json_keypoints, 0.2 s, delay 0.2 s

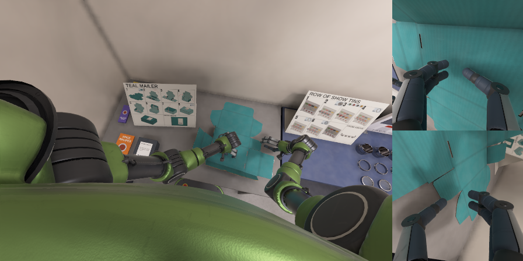R 486 -325 61, 25 72 -64, 21 61 77, 40, tips 0 -29 145, 12 28 147, -12 28 147. L 376 -126 23, -2 -43 -90, 5 90 -43, 25, tips 0 18 142, 12 -25 147, -12 -25 147. Base. Camera 85 15 1002, 37 9 -92, 24 -97 0
{"right": {"points": [455.3, -411.7, 138.0, 479.2, -343.0, 37.9, 491.9, -306.8, 83.6], "thumb": [0.0, -29.1, 145.2], "index": [11.5, 27.7, 146.8], "middle": [-11.5, 27.7, 146.8]}, "left": {"points": [378.8, -74.1, 131.6, 377.5, -105.2, 13.6, 375.0, -146.0, 33.0], "thumb": [0.0, 17.6, 142.5], "index": [11.5, -24.6, 146.5], "middle": [-11.5, -24.7, 146.5]}, "base": [0.0, 0.0, 0.000]}

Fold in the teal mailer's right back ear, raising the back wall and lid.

{"right": {"points": [458.9, -404.2, 109.2, 482.6, -335.6, 9.1, 495.5, -299.2, 55.0], "thumb": [0.0, -28.8, 145.2], "index": [11.5, 27.4, 146.7], "middle": [-11.5, 27.4, 146.7]}, "left": {"points": [377.2, -74.7, 120.7, 375.8, -94.7, -3.0, 372.1, -159.5, 28.6], "thumb": [0.0, 45.6, 149.3], "index": [11.5, -24.7, 147.0], "middle": [-11.5, -24.7, 147.0]}}
